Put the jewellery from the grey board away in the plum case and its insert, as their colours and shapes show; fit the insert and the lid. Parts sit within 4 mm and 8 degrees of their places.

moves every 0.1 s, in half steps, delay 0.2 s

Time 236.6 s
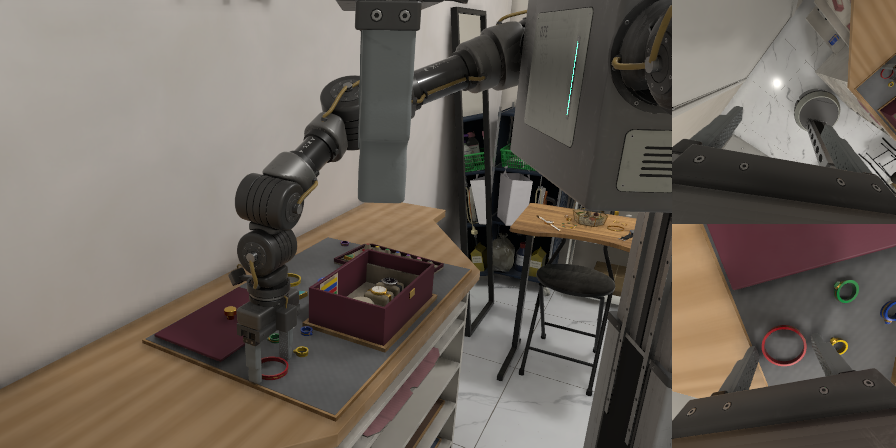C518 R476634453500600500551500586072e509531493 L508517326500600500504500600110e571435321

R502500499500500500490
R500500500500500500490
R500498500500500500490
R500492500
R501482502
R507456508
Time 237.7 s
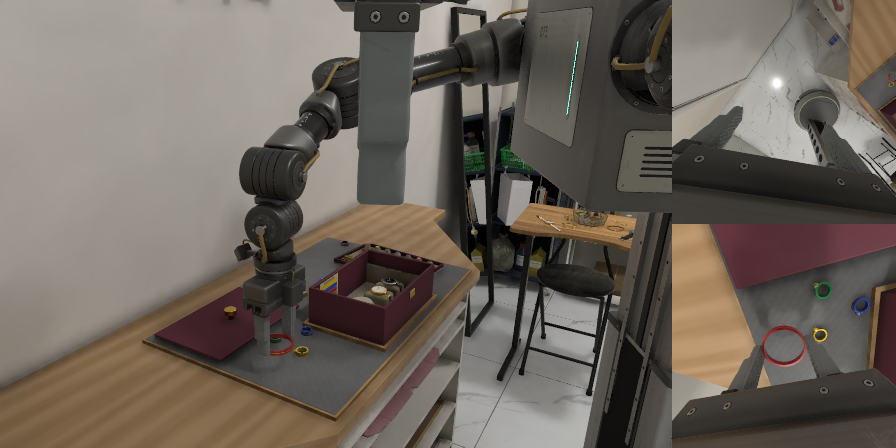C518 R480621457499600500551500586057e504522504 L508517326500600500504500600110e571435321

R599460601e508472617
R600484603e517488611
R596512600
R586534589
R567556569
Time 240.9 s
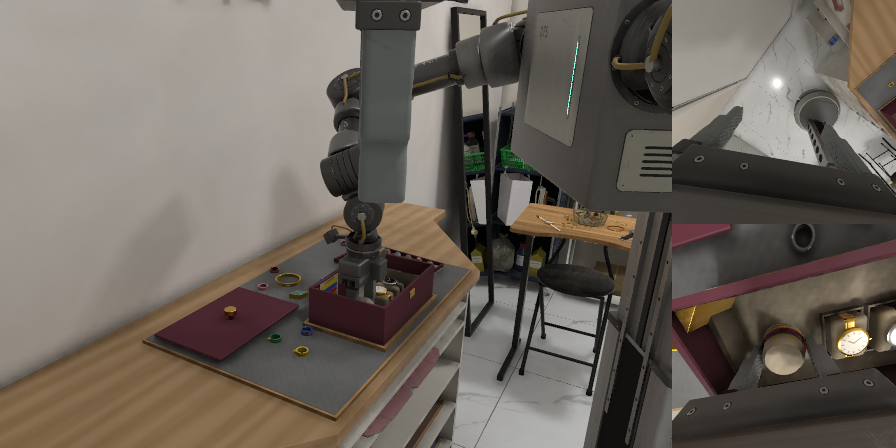C518 R516630496500600500550500586058e512531549 L508517326500600500504500600110e571435321

R500498500
R500492500e494488496
R500480500
R499452503
R497426508
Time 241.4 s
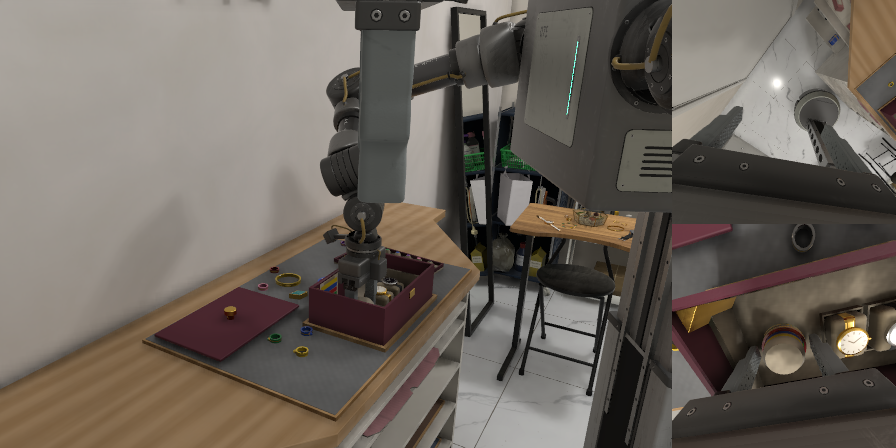C518 R516630496500600500551500586068e512530549 L508517326500600500504500600110e571435321

R490412530
R482420558
R469442591
R460470618
R455492633e562468600
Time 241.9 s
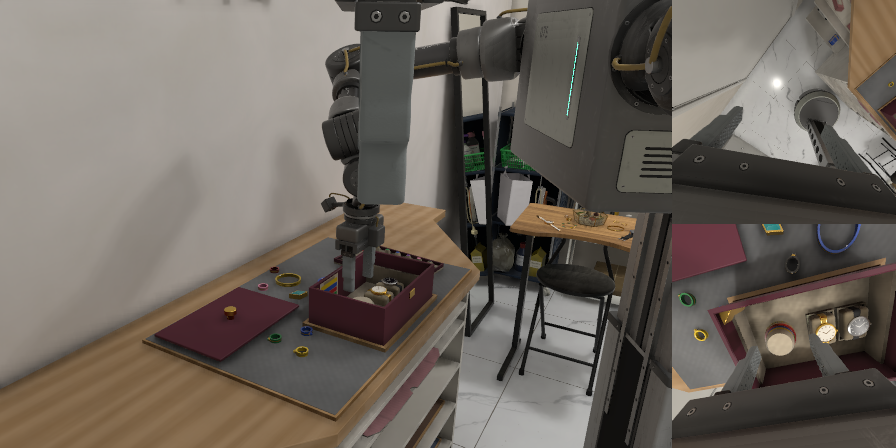C518 R514613501500600500550500586068e512517556 L508517326500600500504500600110e571436321

R454504631
R460528614
R469550587500502500500
R482572554
R490578525
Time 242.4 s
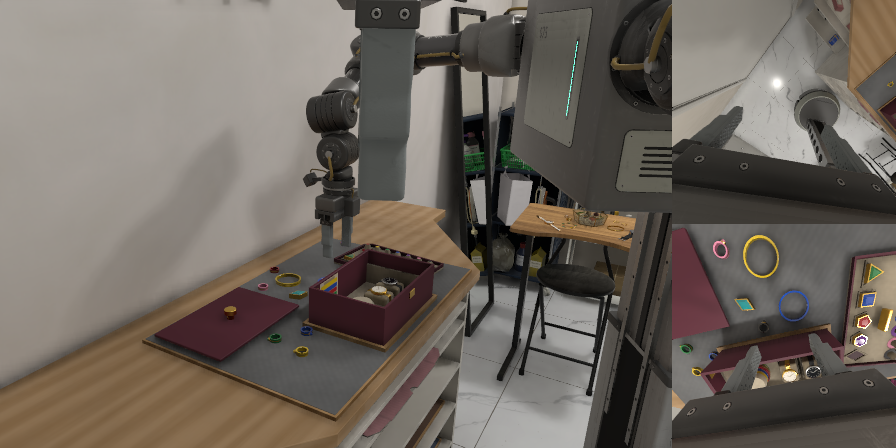C518 R503611531500600499550500586068e526511579 L508517327500600500504500600110e571436321

R498562505
R498536501
R499514498501500502500
R502504499
hold
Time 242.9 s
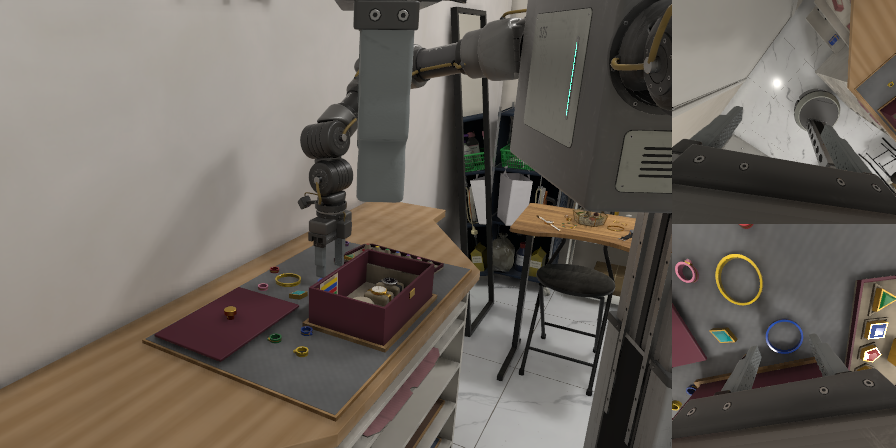C518 R500626539501600500551500586068e528520579 L508517326500600500504500600110e571436321

hold
hold
R500506500500500500505
R500512500
R500524500
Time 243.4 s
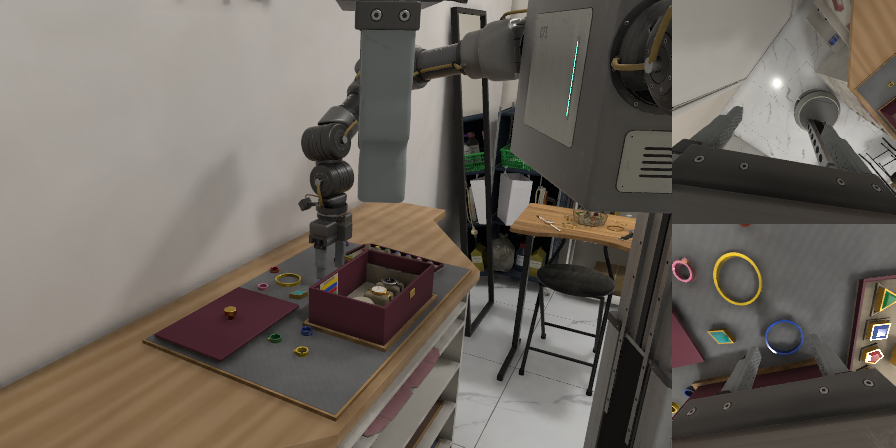C518 R501627539500600500551500586068e528520579 L508517326500600500504500600110e571436322

R500532500
R502530499
R500520500
hold
R500502500
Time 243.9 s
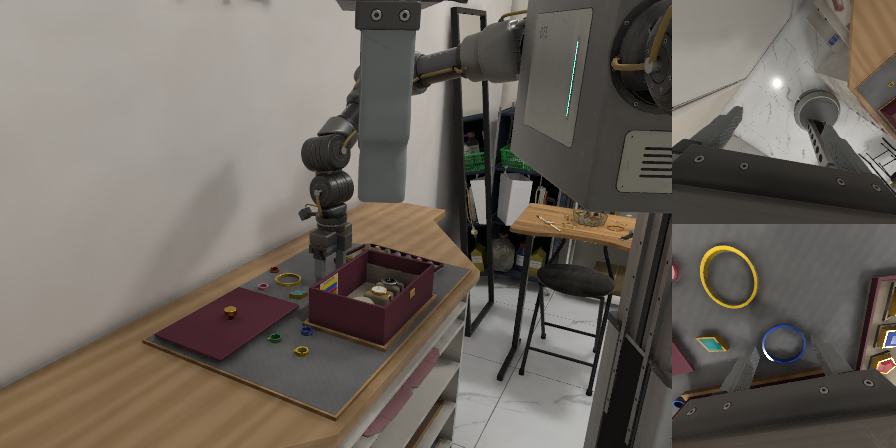C518 R501633539500600500551500586073e528524578 L508517326500600500504500600110e571436322

hold
hold
hold
R500500500500500500460
R500500500500500500460
R500500500500500500460
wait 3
R500500500500500500460
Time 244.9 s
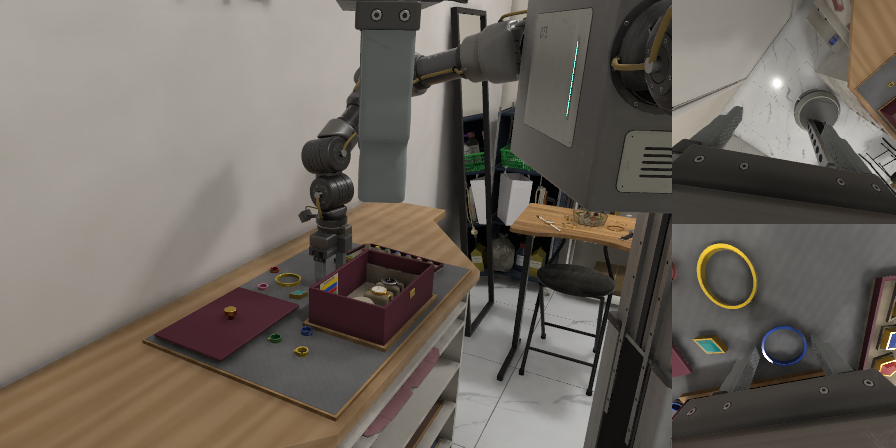C518 R501634539500600500551500586073e528525577 L508517326500600500504500600110e571436322

R500500500500500500490
R500494500500500500490
R500488500500500500490e496486500
R500468500
R500440500
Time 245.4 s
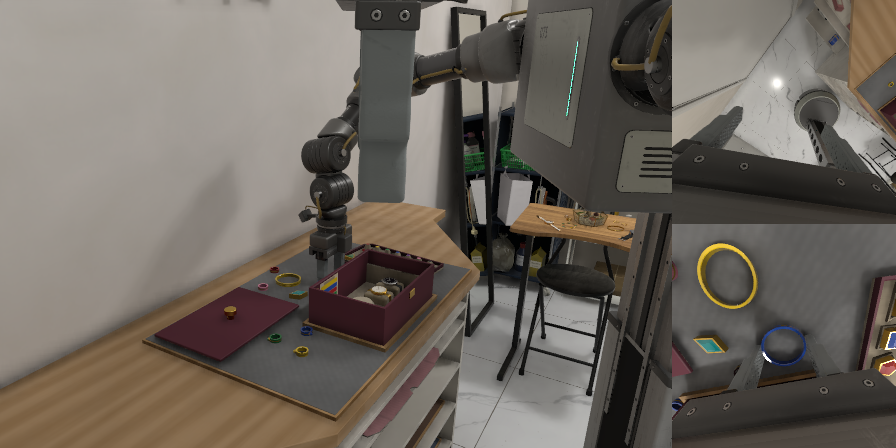C518 R501633539500600500551500586057e527524577 L508517326500600500504500600110e571436321

R503414492
R507400480
R518396452
R529400418e468446474
R539424391e446456442
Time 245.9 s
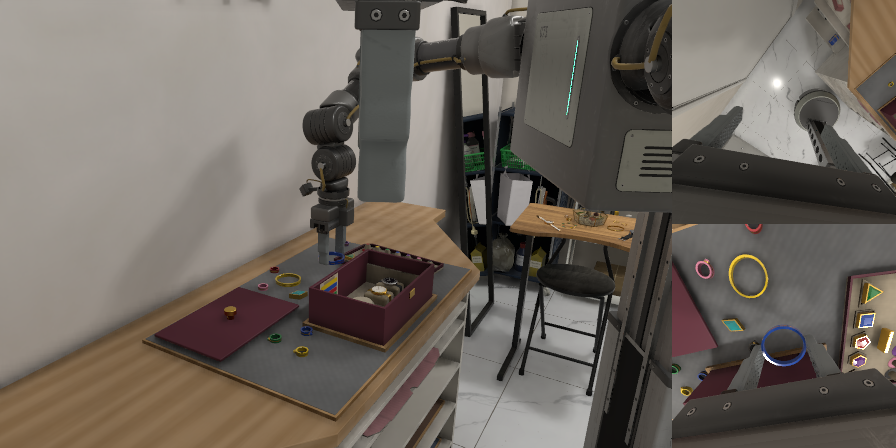C518 R502612535500600500551501586057e527512580 L508517326500600500504500600110e571435321

R545454371e432478417
R547498371
R542540375
R536572398
R525584432
